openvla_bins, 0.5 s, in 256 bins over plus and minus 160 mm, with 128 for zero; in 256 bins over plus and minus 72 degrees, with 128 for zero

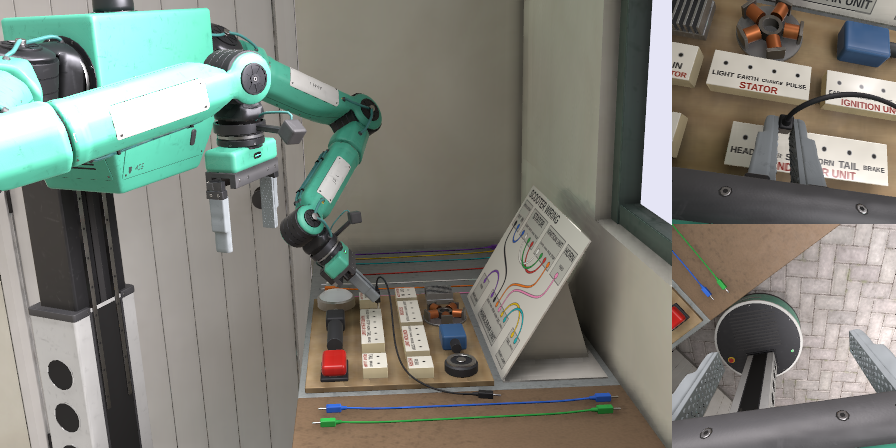R -121 9 1070, 5 96 28, -43 27 -86, 110. L 77 147 1640, 71 68 18, -2 27 -96, 11. Base. Camera 671, -5 -96 -27

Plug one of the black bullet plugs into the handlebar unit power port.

128 128 128 128 128 128 255 126 131 132 128 128 127 1 128 128 128
